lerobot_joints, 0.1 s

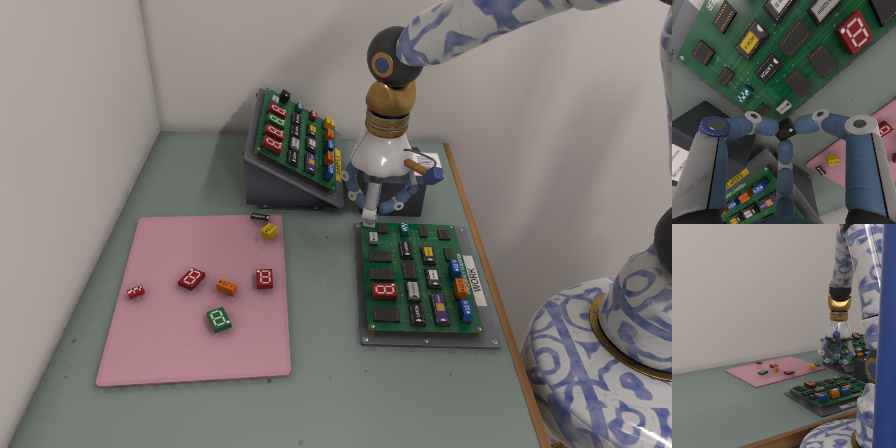R joints 8 20 -22 110 10 51 -50, 436 -184 75, 1 1 -100, 97 26 1, 21, tips 0 -15 133, 18 11 132, -16 11 132. Torso joints 483. Base. Camera 534 484 594, -5 -78 -63, -100 1 6
{"j1.pos": 8.4, "j2.pos": 19.7, "j3.pos": -21.5, "j4.pos": 110.1, "j5.pos": 9.9, "j6.pos": 51.4, "j7.pos": -50.0, "grip.pos": 15, "thumb_x.pos": 0.0, "thumb_y.pos": -15.3, "thumb_z.pos": 132.8, "index_x.pos": 18.5, "index_y.pos": 10.6, "index_z.pos": 132.4, "middle_x.pos": -15.5, "middle_y.pos": 11.0, "middle_z.pos": 131.7, "t1.pos": 483.0, "forward.pos": 0.0, "left.pos": 0.0, "turn_left.pos": 0.0}

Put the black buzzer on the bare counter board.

{"j1.pos": 13.3, "j2.pos": 19.6, "j3.pos": -20.2, "j4.pos": 113.1, "j5.pos": 9.8, "j6.pos": 48.6, "j7.pos": -63.0, "grip.pos": 4, "thumb_x.pos": 0.0, "thumb_y.pos": -12.1, "thumb_z.pos": 130.8, "index_x.pos": 18.6, "index_y.pos": 10.6, "index_z.pos": 132.3, "middle_x.pos": -13.3, "middle_y.pos": 7.5, "middle_z.pos": 130.0, "t1.pos": 483.0, "forward.pos": 0.0, "left.pos": 0.2, "turn_left.pos": 0.0}
